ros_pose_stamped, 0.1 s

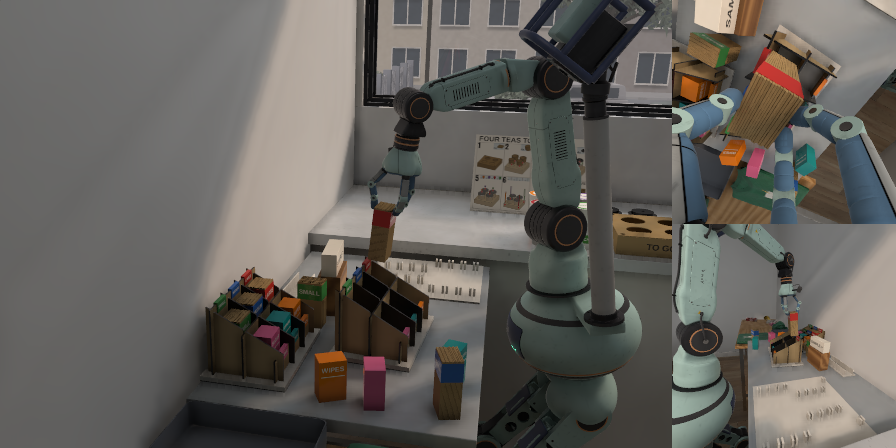R 385 109 310, 13 -3 -99, -96 26 -14, 35, tips 0 -49 147, 12 7 147, -12 7 147. Base. Camera 451 1712 750, 4 -96 -29, -100 -5 1
pose: {position: {x: 0.3850, y: 0.1095, z: 0.3101}, orientation: {x: -0.606, y: 0.792, z: -0.054, w: 0.042}}
gripper: {position: 0.0352}
thumb: {thumb_x: 0.0000, thumb_y: -0.0490, thumb_z: 0.1468}
index: {index_x: 0.0117, index_y: 0.0071, index_z: 0.1466}
middle: {middle_x: -0.0124, middle_y: 0.0070, middle_z: 0.1467}
base: {forward: 0.0000, left: 0.0000, turn_left: 0.000}

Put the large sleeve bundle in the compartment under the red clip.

pose: {position: {x: 0.3858, y: 0.1075, z: 0.2911}, orientation: {x: -0.606, y: 0.793, z: -0.048, w: 0.042}}
gripper: {position: 0.0205}
thumb: {thumb_x: 0.0000, thumb_y: -0.0416, thumb_z: 0.1462}
index: {index_x: 0.0114, index_y: 0.0021, index_z: 0.1455}
middle: {middle_x: -0.0127, middle_y: 0.0032, middle_z: 0.1459}
